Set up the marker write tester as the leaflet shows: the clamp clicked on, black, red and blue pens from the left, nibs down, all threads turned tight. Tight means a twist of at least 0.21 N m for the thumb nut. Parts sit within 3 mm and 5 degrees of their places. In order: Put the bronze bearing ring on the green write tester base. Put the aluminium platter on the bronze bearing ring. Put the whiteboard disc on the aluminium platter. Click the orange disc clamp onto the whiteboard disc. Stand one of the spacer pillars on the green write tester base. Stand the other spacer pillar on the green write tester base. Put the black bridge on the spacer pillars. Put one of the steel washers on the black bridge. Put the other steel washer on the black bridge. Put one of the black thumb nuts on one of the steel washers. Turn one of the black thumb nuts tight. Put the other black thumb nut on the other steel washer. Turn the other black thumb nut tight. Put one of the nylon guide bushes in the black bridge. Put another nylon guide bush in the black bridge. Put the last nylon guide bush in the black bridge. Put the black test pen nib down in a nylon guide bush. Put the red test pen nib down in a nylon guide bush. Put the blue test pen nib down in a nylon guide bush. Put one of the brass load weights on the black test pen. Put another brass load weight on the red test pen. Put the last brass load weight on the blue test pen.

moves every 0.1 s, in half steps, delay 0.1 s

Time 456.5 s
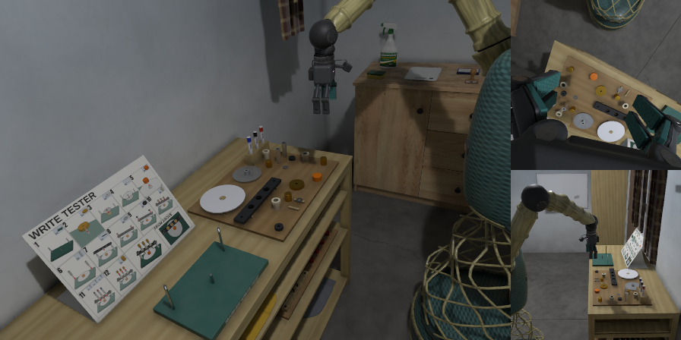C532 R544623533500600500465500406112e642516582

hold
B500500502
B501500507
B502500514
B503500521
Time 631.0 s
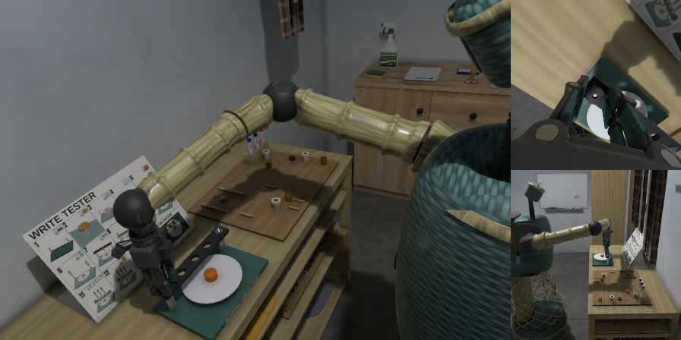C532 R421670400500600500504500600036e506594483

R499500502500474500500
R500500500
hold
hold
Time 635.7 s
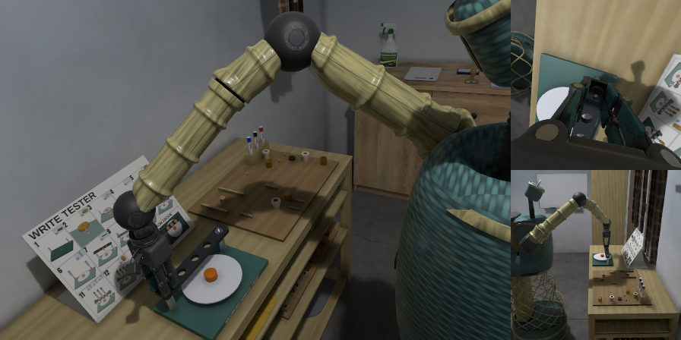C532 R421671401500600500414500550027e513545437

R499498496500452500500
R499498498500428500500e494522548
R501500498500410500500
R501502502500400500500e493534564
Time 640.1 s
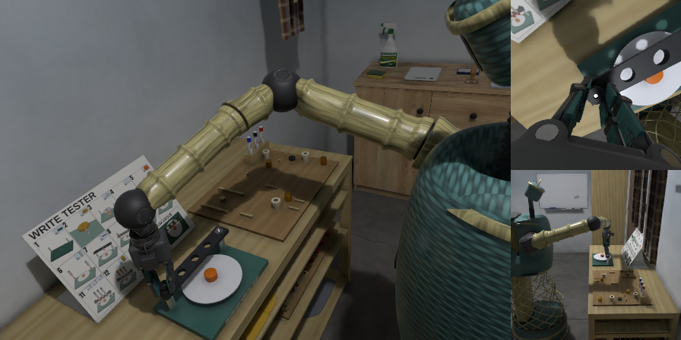C532 R421671400500600500599500512025e507585479

R500500500501602498500e503468482
R500500500501602498500e501470480
R500500500501600498500
R500498500501586498500e501472480
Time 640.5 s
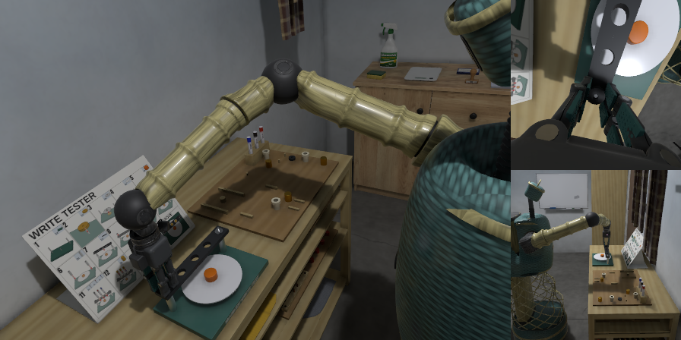C532 R421671400499600500574500432025e508576474

R498498499501568498500
R498498499500560500500
R498498499500558500500e502480484
R498498499500560500500
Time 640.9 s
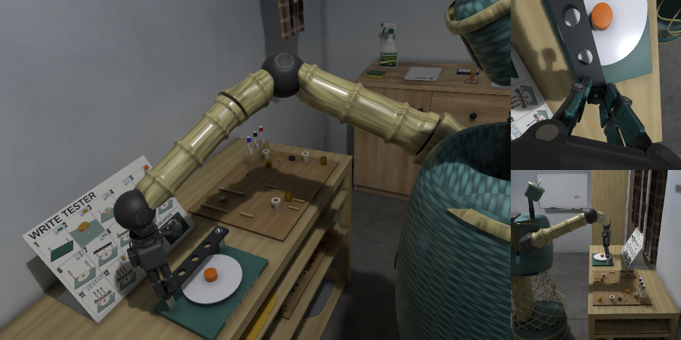C532 R421671400500600500534500406025e509571471

R498498499500560500500
R499498498500558500500e502480484
R499498498500558500500
R499498498500558500500
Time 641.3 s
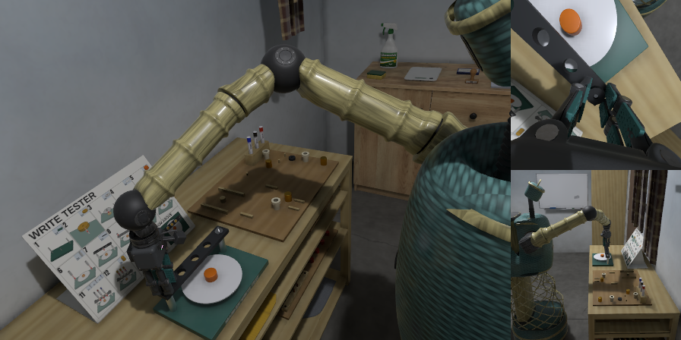C532 R421671400500600500489500401025e509566467

R499498498500560500500e504478478
R499498498500560500500
R499498498500558500500
R499498498500558500500e504478478
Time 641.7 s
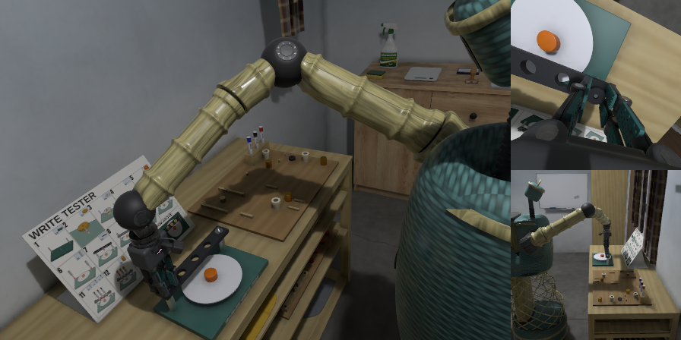C532 R421671400500600500447500415025e510561462

R499498498500558500500
R499498498500558500500
R499498498500560500500
R499498498500560500500e505480474
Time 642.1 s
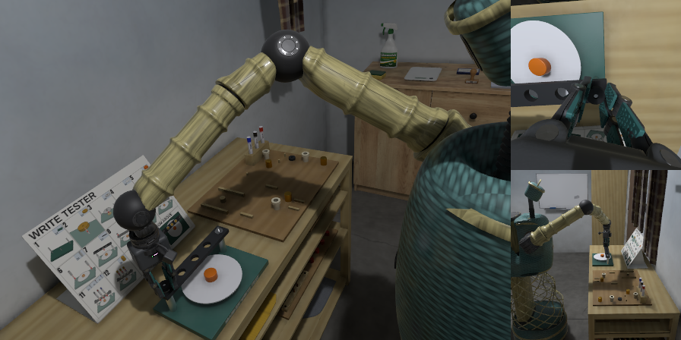C532 R421671400500600500416500446025e511556456

R499498496500558500500
R499498496500558500500
R499498496500556500500
R499498496500544500500e504486478
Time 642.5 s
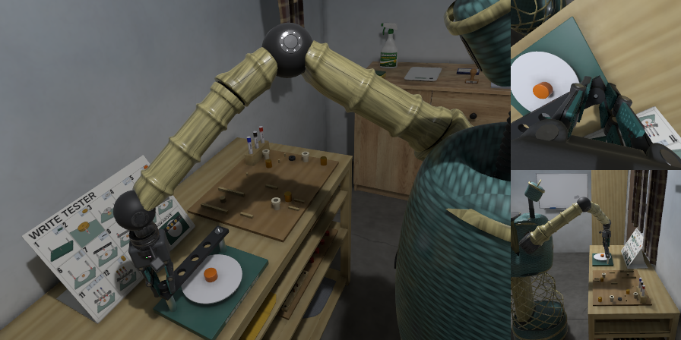C532 R421671400500600500402500482025e512553451

R499498496500528500500
R500500500500488500500
hold
hold
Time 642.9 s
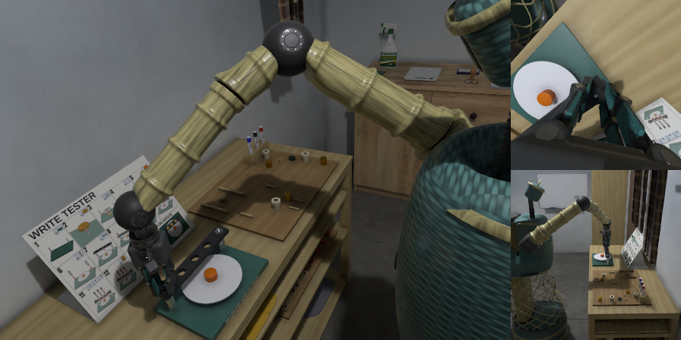C532 R421671400500600500401500490025e512551449

hold
hold
R501500498500520500500
R501500498500542500500
R501500498500542500500
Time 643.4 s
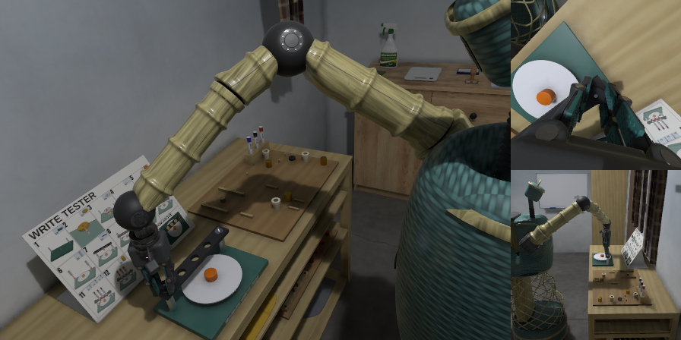C532 R421671401500600500400500499025e512550446

R501500498500534500500
R500500500500534500500
R501500498500536500500e501492482
R501500498500526500500
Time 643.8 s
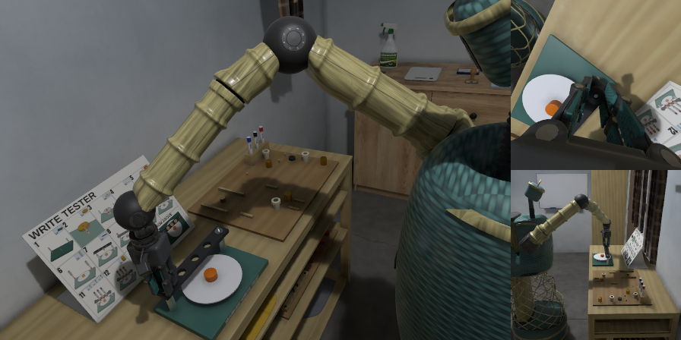C532 R421671401500600500402500522025e513548442

hold
hold
R501500498500502500519
hold
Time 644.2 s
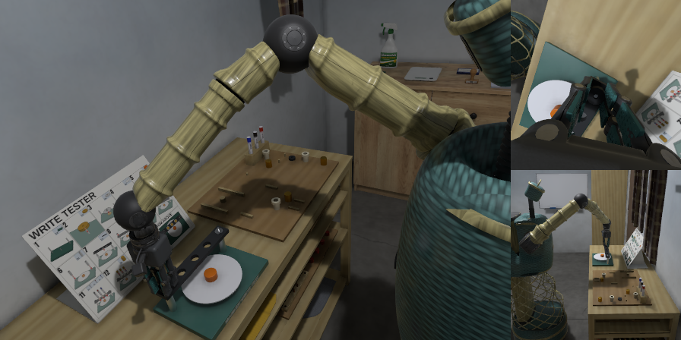C532 R421671401500600500405500532025e513547441

hold
hold
R499498502
R499490502
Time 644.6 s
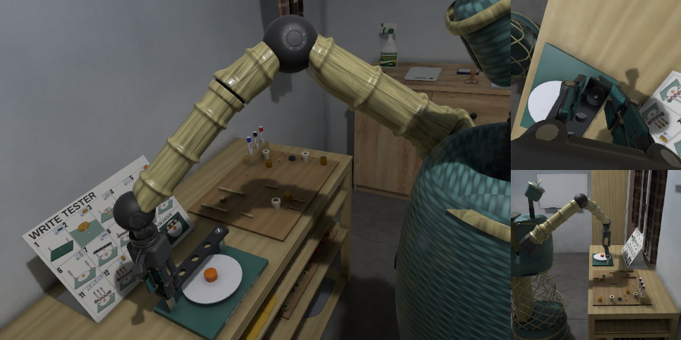C532 R421671400500600500406500533044e513547441

R501480502
R508468510
R514460524500498500500
R528464553500492500500e535474546
